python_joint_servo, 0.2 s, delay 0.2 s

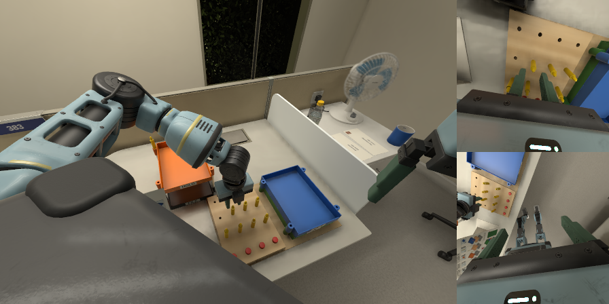R joints 113 29 -62 116 -69 115 -87, 347 -116 455, 0 0 -100, 0 -100 0, 110. L joints 107 40 -121 112 78 -62 -52, 404 197 108, 1 1 -100, 79 -61 0, 30. Torso joints 482. Base. Head 32 44. Camera 128 44 658, 61 38 -69, 53 -85 0
right.servo_j([1.969, 0.511, -1.087, 2.022, -1.208, 2.000, -1.519])
right.gripper.move(0.110)
left.servo_j([1.875, 0.697, -2.115, 1.963, 1.361, -1.089, -0.909])
left.gripper.move(0.030)
torso.move(0.482)
base.move(0.000, 0.000, 0.000)
head.move(0.560, 0.768)

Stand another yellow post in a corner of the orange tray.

left.servo_j([1.784, 0.665, -2.131, 1.886, 1.295, -1.034, -0.909])
